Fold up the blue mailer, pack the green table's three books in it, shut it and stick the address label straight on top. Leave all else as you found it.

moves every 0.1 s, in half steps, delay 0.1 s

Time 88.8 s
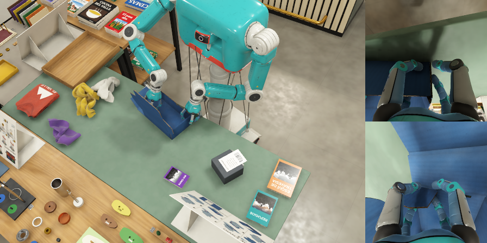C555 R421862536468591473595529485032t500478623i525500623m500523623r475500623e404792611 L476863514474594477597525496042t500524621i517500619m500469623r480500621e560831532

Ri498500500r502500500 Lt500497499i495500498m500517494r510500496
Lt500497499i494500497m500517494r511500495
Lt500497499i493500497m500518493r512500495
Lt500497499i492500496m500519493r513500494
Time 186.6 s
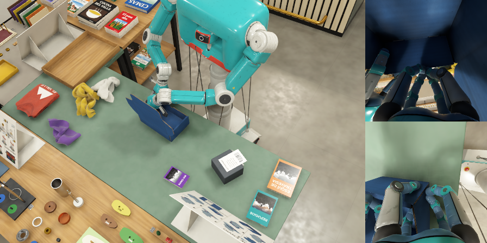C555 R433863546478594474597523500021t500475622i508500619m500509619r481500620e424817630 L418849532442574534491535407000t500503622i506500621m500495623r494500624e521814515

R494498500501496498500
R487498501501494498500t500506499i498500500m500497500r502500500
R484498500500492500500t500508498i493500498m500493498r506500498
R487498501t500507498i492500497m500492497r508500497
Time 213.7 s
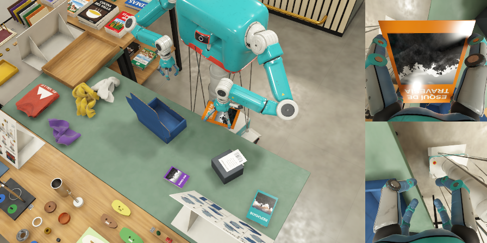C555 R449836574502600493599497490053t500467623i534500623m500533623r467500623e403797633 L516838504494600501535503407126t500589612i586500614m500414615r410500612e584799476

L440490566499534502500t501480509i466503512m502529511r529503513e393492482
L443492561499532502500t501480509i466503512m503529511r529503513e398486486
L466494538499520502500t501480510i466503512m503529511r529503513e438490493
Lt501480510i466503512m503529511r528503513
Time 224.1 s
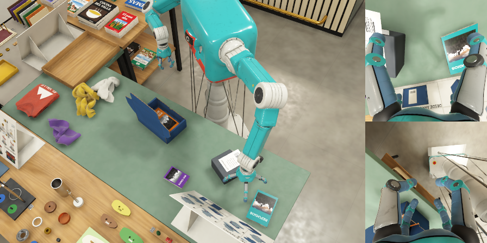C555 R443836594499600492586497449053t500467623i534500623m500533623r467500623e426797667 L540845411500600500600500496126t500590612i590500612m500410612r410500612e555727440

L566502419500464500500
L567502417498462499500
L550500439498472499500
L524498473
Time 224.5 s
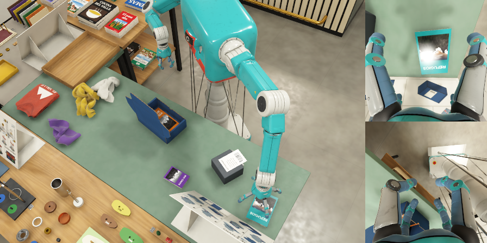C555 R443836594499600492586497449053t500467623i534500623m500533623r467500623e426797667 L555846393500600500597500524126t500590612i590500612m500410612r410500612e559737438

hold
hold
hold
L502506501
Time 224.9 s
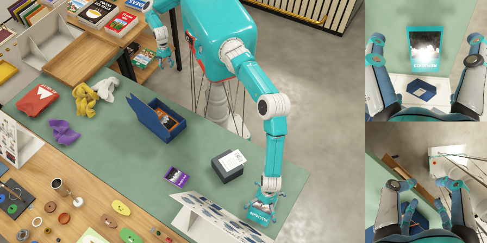C555 R443836594499600493586497449053t500467623i534500623m500533623r467500623e426797667 L558846389500600500596500529126t500590612i590500612m500410612r410500612e559739438

L502538507
L501572511
L502582509
L500570506
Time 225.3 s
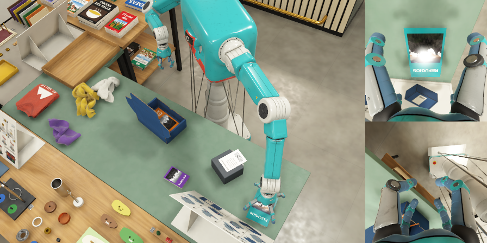C555 R443836594499600492586497449053t500467623i534500623m500533623r467500623e426797667 L558855390500600500596500529126t500590612i590500612m500410612r410500612e561746438

L501554504
L501542502500498500500
L500522500
L500506500
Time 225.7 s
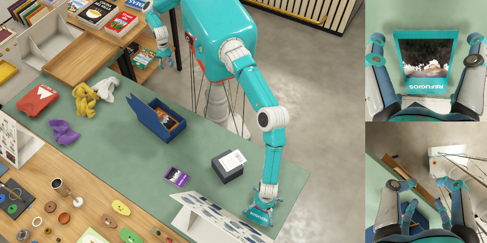C555 R443836594499600492586497449053t500467623i534500623m500533623r467500623e426797667 L558868391500600500596500529126t500590612i590500612m500410612r410500612e561759438

L502498501
Lt500496503i496500503m500504503r504500503
Lt500490508i495500504m500505504r510500508
Lt500491507r507500506
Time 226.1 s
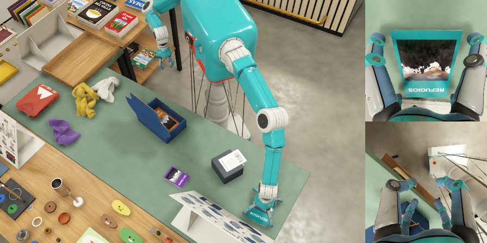C555 R443836594499600493586497449053t500467623i534500623m500533623r467500623e426797667 L558869391500600500596500529126t500589612i589500612m500410612r410500612e561760438

Lt500495503i494500504m500506504r506500504
Lt500497501i494500504m500506504r505500502
Lt500497501i494500503m500506503r508500504
Lt500499501i497500502m500503502r502500501
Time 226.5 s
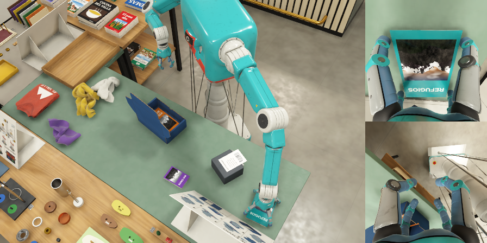C555 R443836594499600493586497449053t500467623i534500623m500533623r467500623e426797667 L558869391500600500596500529126t500581618i583500617m500417617r418500618e561760438

Lt500498501i494500503m500506503r506500503
Lt500494503i488500505m500512505r512500505
Lt500492503i486500506m500514506r515500506
Lt500491504i484500506m500515506r516500506
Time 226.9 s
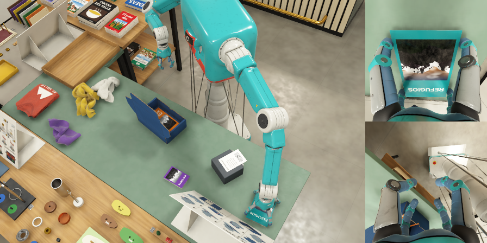C555 R443836594499600493586497449053t500467623i534500623m500533623r467500623e426797667 L558869391500600500596500529126t500579619i579500619m500421619r422500620e561760438

Lt500483505i471500507m500528507r530500507
Lt500476506i461500507m500539507r541500506
Lt500476506i460500506m500540506r541500506
Lr541500506
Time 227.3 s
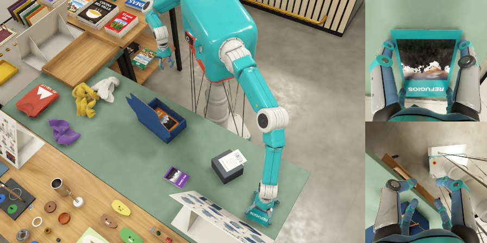C555 R443836594499600492586497449053t500467623i534500623m500533623r467500623e426797667 L558868391500600500596500530126t500576620i576500620m500423620r424500621e561760438

Li461500506m500539506
hold
L500498500t500476506
L500482500
L500460500t500478505i464500506m500536506r538500506
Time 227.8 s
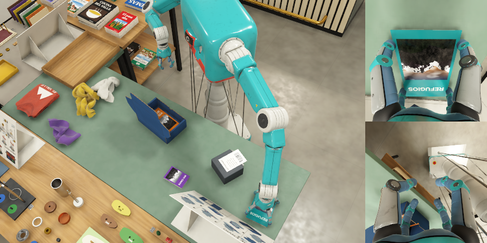C555 R443836594499600493586497449053t500467623i534500623m500533623r467500623e426797667 L558868391500600500596500530126t500576621i576500621m500424620r425500621e561760438

L500434500
L500414500t500479505i466500506m499535506r537500506
L500404500m499534507r536500507
L500406500t500480506i467500507m499533507
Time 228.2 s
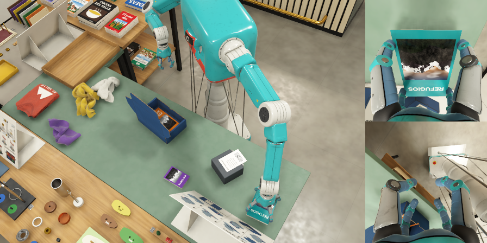C555 R443836594499600493586497449053t500467623i534500623m500533623r467500623e426797667 L558856391500600500596500530126t500576620i576500621m500424620r424500621e561747438

L499440502i468500507m499533507r535500507
Lm499532507
Lm499532507r534501507
Lt500477506i463501507m499537507r539501506
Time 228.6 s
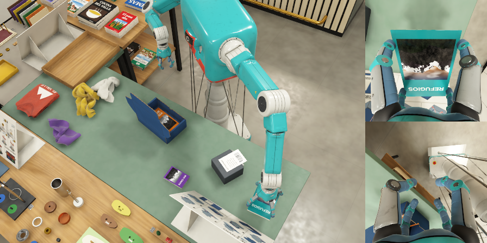C555 R443836594499600493586497449053t500467623i534500623m500533623r467500623e426797667 L558843391500600500595500530126t500576620i576500621m500424620r424500621e559735439

L496496505499504502500t500476506i462501507m499538507r541501506
L471496536500518500500i462501506m499538506r541501506
L446496568500530500500i462501506m499538506r541501506
L431494583500536500500
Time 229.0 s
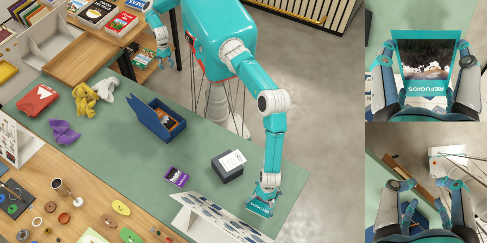C555 R443836594499600493586497449053t500467623i534500623m500533623r467500623e426797667 L555844395500600500597500524126t500576621i576500621m500424620r424500621e558733439

L431494584500536500500t500477505i463501506m499537506r539501506
L433496583500536500500i465501506m499536506r538501506
L433498585500536500500t500479505i465501506m499535506r537501506
L430496586500538500500i466501506m499534506r537501506
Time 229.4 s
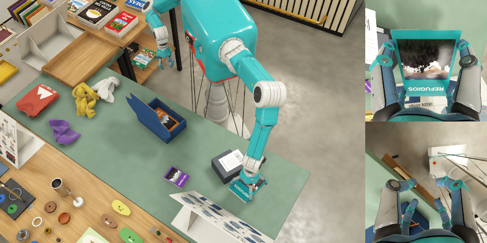C555 R443836594499600493586497449053t500467623i534500623m500533623r467500623e426797667 L541843413500600500600500497126t500576620i576500621m500424620r424500621e554724441

L431496584500538500500t500478506i464501507m499536507r539501506
L433498585502536501500i466501507m499535507r537501507e495504496
L435498586502536501500t500479506i467501507m498534507r536501507
L433496585500536500500t500478506i465501507m498536507r539501506
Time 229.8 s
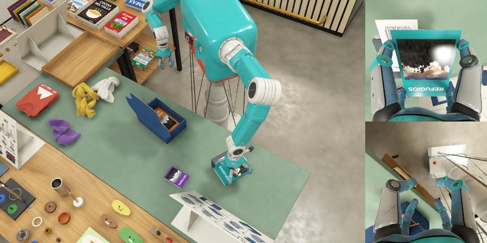C555 R443836594499600493586497449053t500467623i534500623m500533623r467500623e426797667 L525843432500600501595500469126t500576620i576500621m500424620r424500621e550722441

L433496583500536500500t500476506i463501506m498538506r541501506
L431496583500536500500i462501506m498538506r541501506
L433498583500536500500i462501506m498538506r541501506
L433496585500536500500i462501506m498538506r541501506
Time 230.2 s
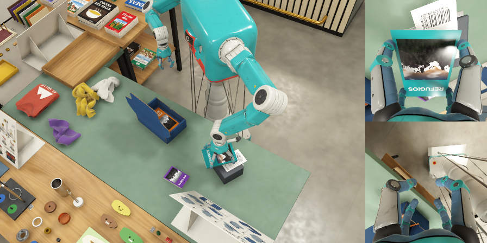C555 R443836594499600493586497449053t500467623i534500623m500533623r467500623e426797667 L510843450501600500583500444126t500576620i576500621m500424620r424500621e557735438

L432496587500536500500t499477506i464501507m498536507r539501506
L433496585500536500500t499478505i465501506m498535506r538501506
L433498585500538500500i466501506m498534506r537501506
L433498585500536500500t499479505i467501506m498534506r536501506
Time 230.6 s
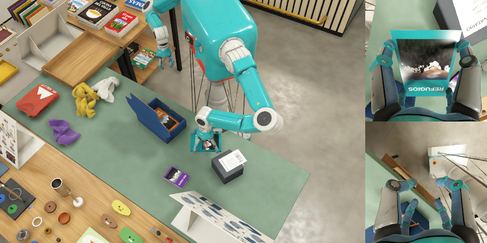C555 R443836594499600493586497449053t500467623i534500623m500533623r467500623e426797667 L495842468500600500564500423126t500576620i576500621m500424620r424500621e556765437

L433496585500536500500t499479506i467501507m498533507r536501507
L431496584500538500500i468501507m498533507r535501507
L429498582500536500500t499480506i468502507m498532507r535502507
L427498581500536500500t499477506i464502507m498537507r540502506
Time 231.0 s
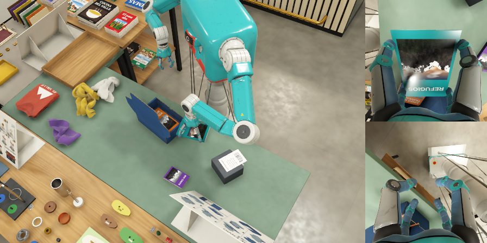C555 R443836594499600493586497449053t500467623i534500623m500533623r467500623e426797667 L480842487500600500540500408126t500576620i576500621m500424620r424500621e536786440

L426498579500536500500t499476506i463502507m498538507r541502506
L423500576500534500500t499476506i462502507m498538507r541502506
L420502569502530501500t499476506i462502507m498538507r541502506
L412504561502522501500t499476506i462502507m498538507r541502506
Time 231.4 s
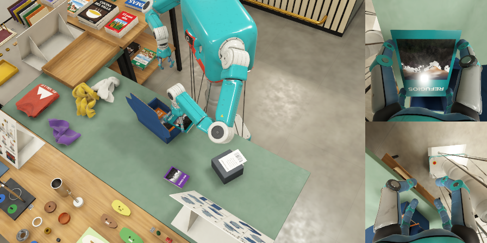C555 R443836594499600493586497449053t500467623i534500623m500533623r467500623e426797667 L463843504500600499514499401126t500576621i576500621m500424620r425500621e511797450

L410508547500514500500i462502506m498538506r541502505
L411516535i462502506m497538506r541502505
L423524522i463502506m497538506r541502505
L452536507t499476506i463502507m497538507r540502506
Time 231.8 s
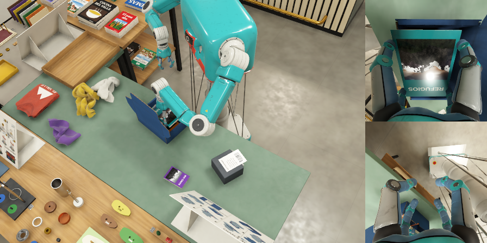C555 R443836594499600493586497449053t500467623i534500623m500533623r467500623e426797667 L444846514500600500501500400126t500576621i576500621m500424620r425500621e492798461

L480546497t499476506i464502507m497537507r540502506
L497552495t499477506i464502507m497537507r539502506
L501550498t499477505i465502506m497536506r539502506
L502544501t499477505i465502506m497536506r538502506
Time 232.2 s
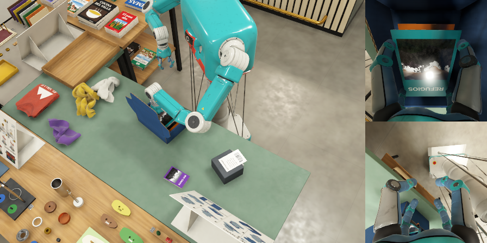C555 R443836594499600493586497449053t500467623i534500623m500533623r467500623e426797667 L437856515500600500502500400126t500576621i576500621m500424620r425500621e490800466

L502532501t499484505i474501506m498527506r529502506
L502516499t500495502i491500503m499509503r509500503
Lt500501500i501500500m500499500r499500500
Lt500502500i502500499m500498499r498500500
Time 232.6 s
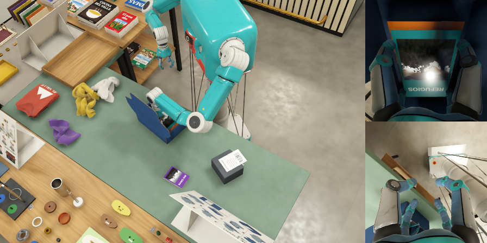C555 R443836594499600493586497449053t500467623i534500623m500533623r467500623e426797667 L437863515499600500502500400126t500577620i576500620m500423620r424500621e491803467

Lt500501500
Lt500502499i502500498m500498498r499500499
Lt500508494i508500494m500492494r492500494
L502498501t500510493i513500491m500486491r490500493
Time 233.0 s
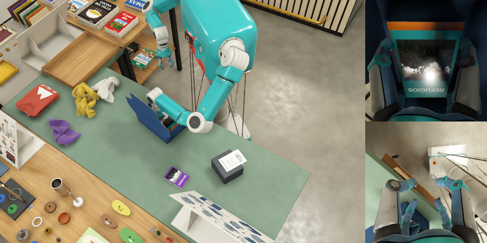C555 R443836594499600493586497449053t500467623i534500623m500533623r467500623e426797667 L437864515500600500502500400126t500580619i579500619m500420618r420500620e491803467

Lt500507495r492500494
Lt500501499i504500497m500495497r498500498
Lt500498501i497500502m500503502r501500501
Li496500503m500507504
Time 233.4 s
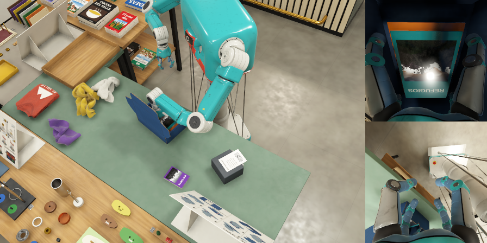C555 R443836594499600493586497449053t500467623i534500623m500533623r467500623e426797667 L437864515500600500502500400126t500588613i589500612m500408611r413500614e491803467

Lr501500501
Lt500499501
Lm500501501
L500494500
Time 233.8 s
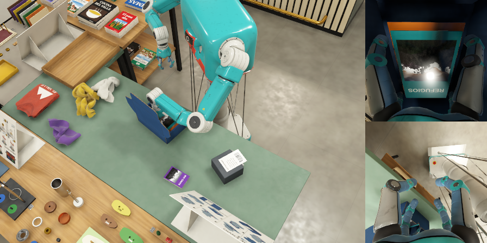C555 R443836594499600493586497449053t500467623i534500623m500533623r467500623e426797667 L437864515500600500502500400126t500586615i586500615m500414614r414500615e491803467

L500478500
L502460501
L502448501
L502438501
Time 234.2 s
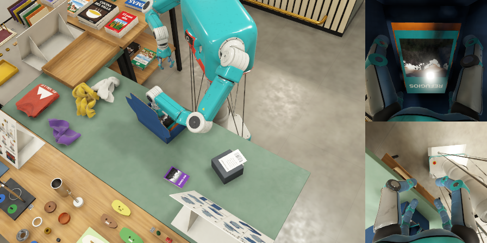C555 R443836594499600493586497449053t500467623i534500623m500533623r467500623e426797667 L437859515500600500502500400126t500585615i585500615m500414615r414500615e490802466

L513426497
L531422494e508484477
L563448484
L591478473t500498502i498500502m500502502r503500502
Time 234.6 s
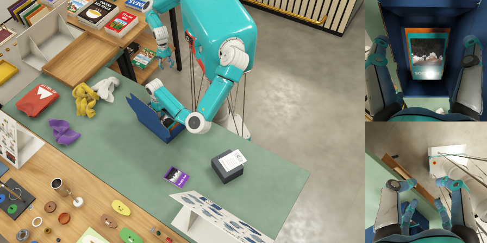C555 R443836594499600493586497449053t500467623i534500623m500533623r467500623e426797667 L440845514499600500502500400126t500585615i585500615m500414615r414500615e490798462

L600494462t500496502i496500502m500504502r505500503
L595496450501498498500i498500502m500502502r503500503
L581496442501496498500t500497501i498500501m500502501r502500501
L572496437500496500500t500493504i490500505m500510505r510500505
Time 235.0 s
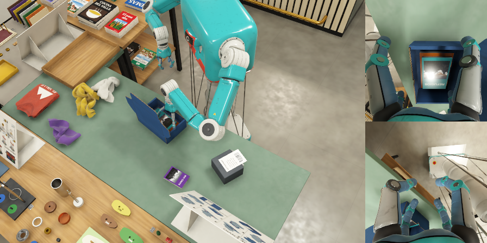C555 R443836594499600493586497449053t500467623i534500623m500533623r467500623e426797667 L460842506500600500502500400126t500582617i583500617m500417616r417500617e507796451

L566496433500496500500t500499501i497500502m500503502r505500503
L563496430500494500500t500498502i497500503m500503503r504500503
L558496421500494500500t500499501i499500501m500501501r503500502
L551496408498494499500t500497502i496500503m500504503r505500503
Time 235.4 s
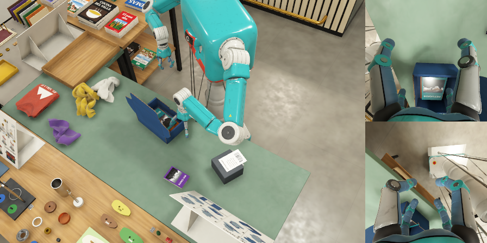C555 R443836594499600493586497449053t500467623i534500623m500533623r467500623e426797667 L475841492500600500506500400126t500579619i579500619m500421619r423500620e527787441

L534496401500494500500t500496502i493500503m500506503
L515496394500494500500t500496503i495500503m500505503
L497496393500494500500t500497502m500504502
L482498395500494500500t500498501i499500500m500502501r502500501
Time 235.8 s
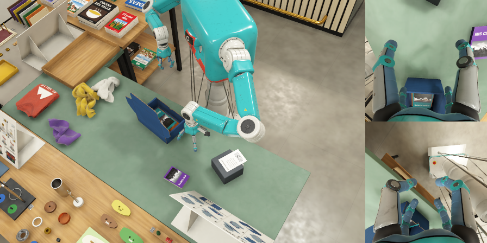C555 R443836594499600493586497449053t500467623i534500623m500533623r467500623e426797667 L482841470500600500511500401126t500575622i574500622m500425622r427500623e543769435

L468502400500494500500t500496501i491500503m500509503r509500503
L454504404498494499500t500499500i499500500m500501500r500500499
L443508414498494499500i501500500r498500499
L433512421500494500500
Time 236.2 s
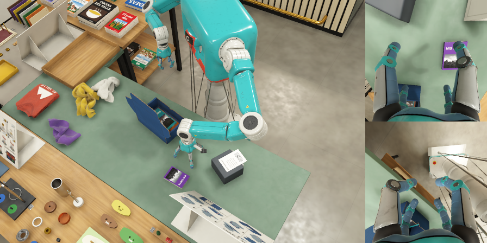C555 R443836594499600493586497449053t500467623i534500623m500533623r467500623e426797667 L475842448500600500515500401126t500571623i569500624m500431624r432500625e542765434

L423516433500494500500
L424518444r499500500
L453510468498498501500m500499500
L486500490498498501500
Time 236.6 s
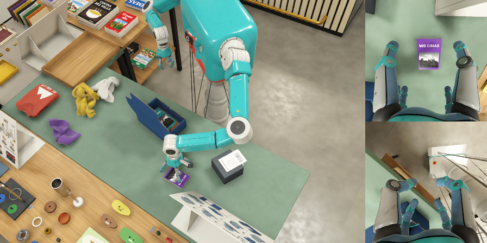C555 R443836594499600493586497449053t500467623i534500623m500533623r467500623e426797667 L459846433501600501519501402126t500572623i573500623m500428623r427500623e529774435

hold
hold
hold
hold
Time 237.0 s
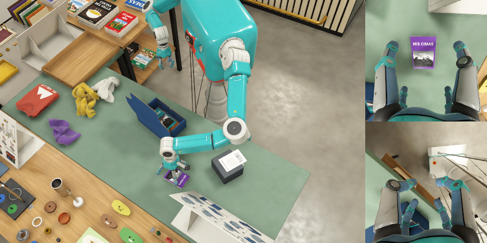C555 R443836594499600493586497449053t500467623i534500623m500533623r467500623e426797667 L457846431500600500520500402126t500572623i573500623m500427623r427500623e527775436

L507534506
L513570512
L513578512
L510566507
